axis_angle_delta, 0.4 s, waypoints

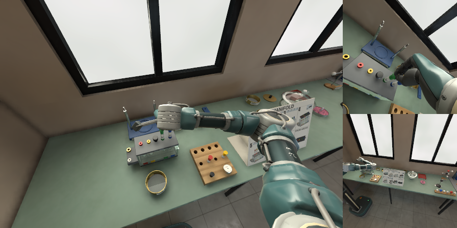R 505 -53 230, 7 -5 -100, 99 9 7, 0, tips 15 41 124, 24 48 125, 6 48 125, -10 41 57, -21 41 52. Base. Head -12 46. Camera 133 -20 702, 68 -14 -72, -21 -98 0

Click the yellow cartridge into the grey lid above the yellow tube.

position: -0.2 0.1 0.4; rotation: -0.56 0.83 0.09 0.7; thumb: 0.1 1.0 -0.4; index: -0.1 -0.3 -0.2; middle: 0.0 -0.3 -0.2; ring: -0.1 0.1 -0.1; little: 0.0 0.1 -0.1
base: 0.0 0.0 0.0
head: 0.2 -0.1
